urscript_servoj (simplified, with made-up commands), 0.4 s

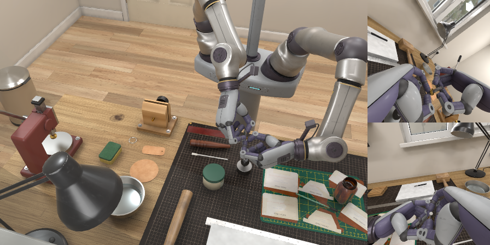R joints -37 50 85 -60 17 110, 619 192 161, 2 64 -77, 98 -18 -13, 1, tips 17 34 113, 25 68 114, 6 36 98, -11 31 88. L joints 21 49 87 -108 -67 135, 616 176 144, -26 -96 -9, -96 24 17, 0, tips 17 -40 114, 24 -60 115, 5 -32 79, -11 -28 71. Camera 1287 339 900, -62 -33 -71, -45 89 -2
right: servoj([-0.6424, 0.8797, 1.4873, -1.0392, 0.2916, 1.9190])
right: rq_move(252)
right: set_thumb([0.017, 0.034, 0.113])
right: set_index([0.025, 0.068, 0.114])
right: set_middle([0.006, 0.036, 0.098])
right: set_ring([-0.011, 0.031, 0.088])
left: servoj([0.3729, 0.8574, 1.5180, -1.8926, -1.1779, 2.3491])
left: rq_move(255)
left: set_thumb([0.017, -0.040, 0.114])
left: set_index([0.024, -0.060, 0.115])
left: set_middle([0.005, -0.032, 0.079])
left: set_ring([-0.011, -0.028, 0.071])

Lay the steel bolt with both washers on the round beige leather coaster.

right: servoj([-0.6133, 0.8673, 1.5261, -1.0149, 0.1881, 1.9826])
right: rq_move(253)
right: set_index([0.024, 0.068, 0.114])
right: set_middle([0.005, 0.036, 0.098])
left: set_thumb([0.017, -0.047, 0.107])
left: set_index([0.023, -0.053, 0.111])
left: set_middle([0.005, -0.033, 0.079])
